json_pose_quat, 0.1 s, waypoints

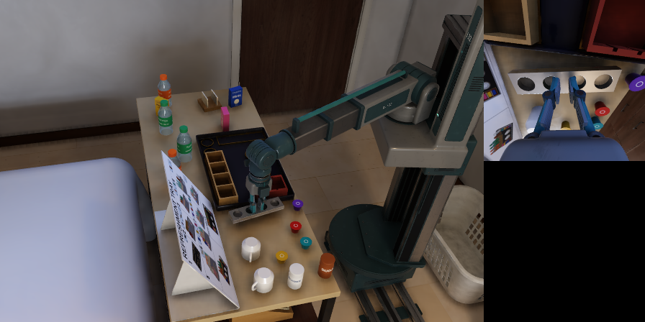R 608 407 48, 0 0 -100, -92 -39 0, 14. Base. Camera 703 1532 1225, -3 -75 -66, -100 0 4
{"arm": {"position": [0.608, 0.407, 0.048], "rotation": [0.003, -0.835, 0.550, -0.001], "gripper": 0.014}, "base": [0.000, 0.000, 0.000]}

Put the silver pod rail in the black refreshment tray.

{"arm": {"position": [0.608, 0.381, 0.084], "rotation": [-0.001, -0.835, 0.550, 0.003], "gripper": 0.000}, "base": [0.000, 0.001, 0.000]}
